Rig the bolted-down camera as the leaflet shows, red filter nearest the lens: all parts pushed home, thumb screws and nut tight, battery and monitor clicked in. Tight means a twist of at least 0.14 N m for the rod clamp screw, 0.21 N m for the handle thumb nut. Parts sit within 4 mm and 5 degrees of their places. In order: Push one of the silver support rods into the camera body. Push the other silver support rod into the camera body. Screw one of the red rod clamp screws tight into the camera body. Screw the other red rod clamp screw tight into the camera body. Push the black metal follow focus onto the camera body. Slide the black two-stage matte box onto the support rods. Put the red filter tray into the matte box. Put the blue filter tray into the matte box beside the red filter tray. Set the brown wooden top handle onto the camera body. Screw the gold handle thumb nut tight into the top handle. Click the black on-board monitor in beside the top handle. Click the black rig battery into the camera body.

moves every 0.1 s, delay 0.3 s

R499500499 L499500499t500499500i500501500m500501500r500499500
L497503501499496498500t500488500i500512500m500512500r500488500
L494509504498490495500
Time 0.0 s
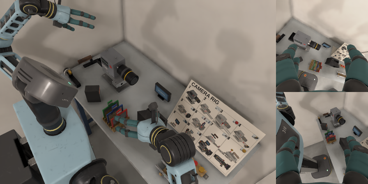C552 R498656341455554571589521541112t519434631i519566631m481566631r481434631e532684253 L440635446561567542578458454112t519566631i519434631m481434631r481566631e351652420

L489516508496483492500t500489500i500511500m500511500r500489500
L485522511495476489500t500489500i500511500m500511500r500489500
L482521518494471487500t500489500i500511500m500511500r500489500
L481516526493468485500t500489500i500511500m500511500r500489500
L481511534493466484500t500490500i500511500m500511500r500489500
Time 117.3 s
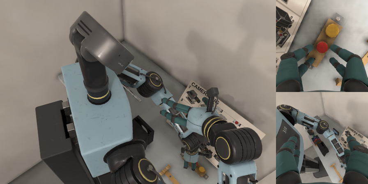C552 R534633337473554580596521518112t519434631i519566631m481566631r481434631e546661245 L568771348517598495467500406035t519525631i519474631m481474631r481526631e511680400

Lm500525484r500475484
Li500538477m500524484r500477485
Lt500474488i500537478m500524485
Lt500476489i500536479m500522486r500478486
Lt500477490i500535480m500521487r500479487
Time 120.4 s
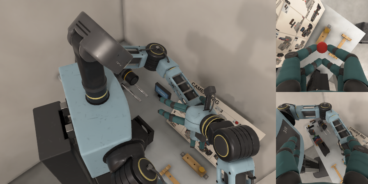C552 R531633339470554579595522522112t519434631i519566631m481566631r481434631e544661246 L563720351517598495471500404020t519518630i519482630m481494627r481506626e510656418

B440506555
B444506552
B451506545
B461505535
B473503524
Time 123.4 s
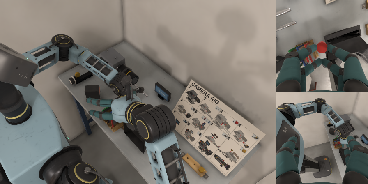C552 R480632342448554566584521549112t519434631i519566631m481566631r481434631e522661259 L489725400517598507539500408020t519518630i519482630m481494627r481506627e413657433

L459512574501477500500
L460512574501477500500
L461513574501477500500
L464516572500478501500
L478523563500482500500
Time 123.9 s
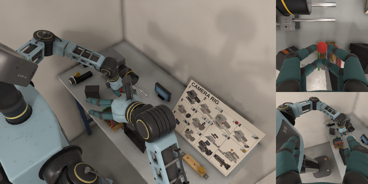C552 R480632343448554566584521549112t519434631i519566631m481566631r481434631e522661259 L472731432513598512568500426020t519518630i519482630m481494627r481506627e392657440

L492531551501487500500
L502534532501493500500
L504532516
L504521505
hold
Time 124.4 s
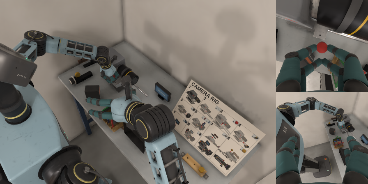C552 R480632343448554566584521549112t519434631i519566631m481566631r481434631e522661259 L460738459509599514585499447020t519518630i519482630m481494627r481506627e384658440

hold
L499500498
hold
hold
hold
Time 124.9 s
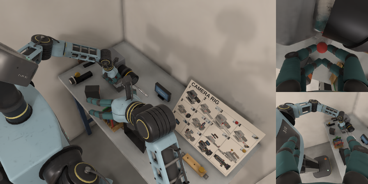C552 R480632343448554566584521549112t519434631i519566631m481566631r481434631e522661259 L462748465509598515587500451020t519518630i519482630m481494627r481506627e389662439

hold
L500499498
L500499498
hold
hold
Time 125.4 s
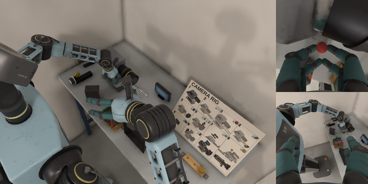C552 R480633343448554566584521549112t519434631i519566631m481566631r481434631e522661259 L462748465509598516587500451020t519518630i519482630m481494627r481506627e389662439

Lt500490497i500520491
hold
hold
L501502499
L502504500500499500500i500518493
L501506500
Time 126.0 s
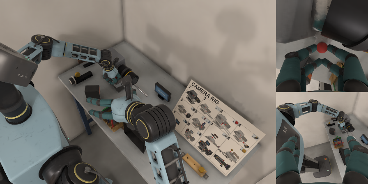C552 R480633343448554566584521549112t519434631i519566631m481566631r481434631e522661259 L462748465509598516587500451020t519518630i519482630m481494627r481506627e389662439

L500506500
L499505499501500500500
L499504499
hold
L499501499500501500500i500517493m500504498r500496498
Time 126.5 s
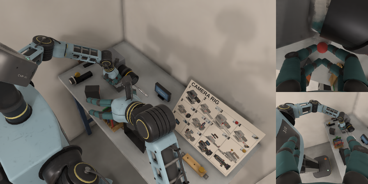C552 R480633343448554566584521549112t519434631i519566631m481566631r481434631e522661259 L463749465508598516588500452020t519519630i519483630m481494627r481506627e390663438

L499499500500507500500
L498499500500513500500
L497499501500519500500
L497498502500522500500e496495502
L497498502500524500500
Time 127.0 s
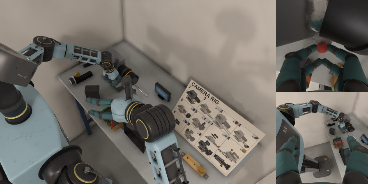C552 R480632343448554566584521549112t519434631i519566631m481566631r481434631e522661259 L462751465508598516587501451020t519518630i519482630m481494627r481506627e391664438

L497497502500524500500
L497497502500523500500
L497496502500521500500
L498495501500514499500
L499494500
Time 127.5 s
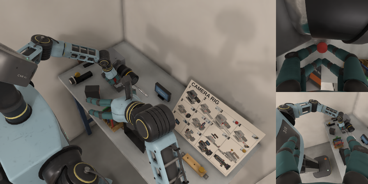C552 R480633343448554566584521549112t519434631i519566631m481566631r481434631e522661259 L461751466512598513570501429020t519518630i519482630m481494627r481506627e388662439

hold
L500495499501501500500
Lt500491497i500516494m500503499r500497499
Lr500498499
Lm500502499
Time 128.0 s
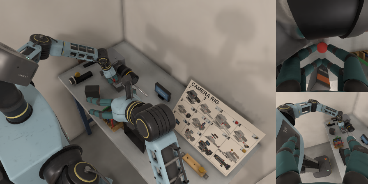C552 R480633343448554566584521549112t519434631i519566631m481566631r481434631e522661259 L461750467515598509552500415020t519518631i519482630m481494627r481506627e387662439

Li500515494
L500498498500500499500t500495498i500508497m500501499r500499499
L501502496t501500500i500500499m500501500r500499500
L504504494501500498500t500501500i500499500m500499500r500501500
L507505492502500496500i500501500m500501500r500499500
L509504493503498495500t499500500m500501500r500499500
L510504496503494494500t500498500m500501500r500499500
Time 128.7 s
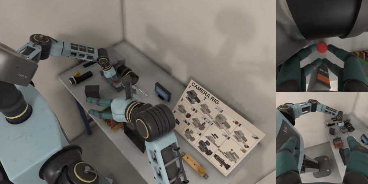C552 R480632343448554566584521549112t519434631i519566631m481566631r481434631e522661259 L461750467515598509552500415022t519519631i519481630m481493627r481507627e387662439

L509503501504491494500i500508499
L506503508504489494500i500510498
L497503511503488495500i500511498
L486503511502488497500i500510498
L478502505501488499500i500507498
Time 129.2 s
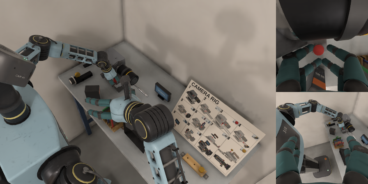C552 R479632343448554566584521549112t519434631i519566631m481566631r481434631e522661259 L463751466521597515558500418027t519518631i519475632m481493627r481507627e387663438

L474502494500488500500
L477502482499487501500i500499500
L486502472499486501500t499492498i500497501
L500502473500488501500t499489497
L518501482t499492498i500497501
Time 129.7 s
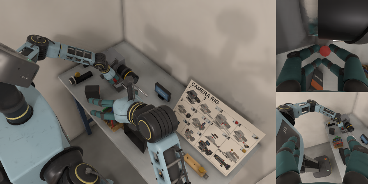C552 R481633343448554566584522549112t519434631i519566631m481566631r481434631e522661259 L461751468523595523571500429021t519524632i519487629m481493627r481507627e382662439

L527501495t500499500i500497501m500494502r500506502
L527501507t500502501m500491503r500509503
L518500516t500503501i500498501m500491503r500509503
L509499527i500504500
L497501527i500512499
